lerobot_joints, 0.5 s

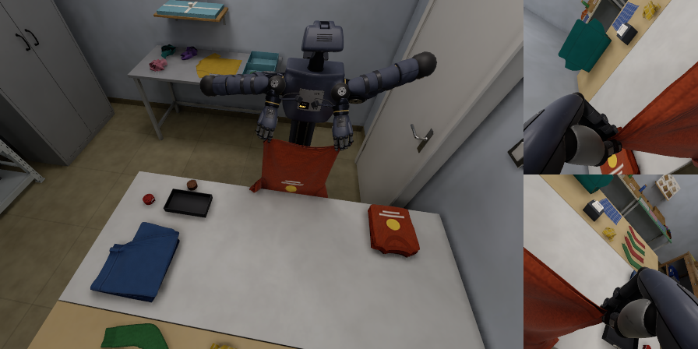R joints 110 49 -80 129 76 -101 74, 446 -174 1187, 3 -14 -99, 100 -1 3, 0, tips 14 45 124, 23 53 126, 4 45 123, -13 47 121, -28 49 109. L joints 145 30 -119 125 89 -77 82, 448 129 1187, 4 26 -96, -100 1 -3, 0, tips 15 -40 125, 21 -51 126, 3 -47 125, -12 -47 122, -28 -49 109. Torso joints 731. Base. Camera 1227 -86 1908, -62 -9 -78, -16 99 2
{"right_j1.pos": 109.9, "right_j2.pos": 48.9, "right_j3.pos": -79.7, "right_j4.pos": 129.4, "right_j5.pos": 76.2, "right_j6.pos": -101.0, "right_j7.pos": 74.2, "right_grip.pos": 0, "right_thumb_x.pos": 14.1, "right_thumb_y.pos": 45.2, "right_thumb_z.pos": 123.6, "right_index_x.pos": 22.8, "right_index_y.pos": 52.8, "right_index_z.pos": 126.5, "right_middle_x.pos": 4.3, "right_middle_y.pos": 45.0, "right_middle_z.pos": 122.5, "right_ring_x.pos": -12.8, "right_ring_y.pos": 47.1, "right_ring_z.pos": 121.2, "right_little_x.pos": -27.6, "right_little_y.pos": 49.1, "right_little_z.pos": 109.4, "left_j1.pos": 145.1, "left_j2.pos": 30.4, "left_j3.pos": -118.5, "left_j4.pos": 125.2, "left_j5.pos": 89.3, "left_j6.pos": -77.4, "left_j7.pos": 82.1, "left_grip.pos": 0, "left_thumb_x.pos": 15.0, "left_thumb_y.pos": -39.8, "left_thumb_z.pos": 124.9, "left_index_x.pos": 21.2, "left_index_y.pos": -51.1, "left_index_z.pos": 125.9, "left_middle_x.pos": 2.9, "left_middle_y.pos": -47.2, "left_middle_z.pos": 125.0, "left_ring_x.pos": -12.2, "left_ring_y.pos": -46.8, "left_ring_z.pos": 121.6, "left_little_x.pos": -27.8, "left_little_y.pos": -48.6, "left_little_z.pos": 109.0, "t1.pos": 731.0, "forward.pos": 0.0, "left.pos": 0.0, "turn_left.pos": 0.0}

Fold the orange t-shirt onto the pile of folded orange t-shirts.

{"right_j1.pos": 109.5, "right_j2.pos": 48.2, "right_j3.pos": -80.1, "right_j4.pos": 127.9, "right_j5.pos": 75.2, "right_j6.pos": -100.5, "right_j7.pos": 73.3, "right_grip.pos": 0, "right_thumb_x.pos": 19.4, "right_thumb_y.pos": 77.1, "right_thumb_z.pos": 106.0, "right_index_x.pos": 18.5, "right_index_y.pos": 29.5, "right_index_z.pos": 115.7, "right_middle_x.pos": 5.1, "right_middle_y.pos": 40.3, "right_middle_z.pos": 119.6, "right_ring_x.pos": -12.7, "right_ring_y.pos": 47.3, "right_ring_z.pos": 121.6, "right_little_x.pos": -27.5, "right_little_y.pos": 49.0, "right_little_z.pos": 109.4, "left_j1.pos": 144.7, "left_j2.pos": 30.3, "left_j3.pos": -119.3, "left_j4.pos": 124.0, "left_j5.pos": 88.6, "left_j6.pos": -76.7, "left_j7.pos": 81.2, "left_grip.pos": 0, "left_thumb_x.pos": 19.7, "left_thumb_y.pos": -74.9, "left_thumb_z.pos": 106.7, "left_index_x.pos": 18.9, "left_index_y.pos": -29.8, "left_index_z.pos": 116.1, "left_middle_x.pos": 4.9, "left_middle_y.pos": -38.9, "left_middle_z.pos": 120.1, "left_ring_x.pos": -12.2, "left_ring_y.pos": -46.4, "left_ring_z.pos": 121.4, "left_little_x.pos": -27.8, "left_little_y.pos": -48.5, "left_little_z.pos": 109.0, "t1.pos": 730.5, "forward.pos": 0.1, "left.pos": 0.0, "turn_left.pos": 0.0}
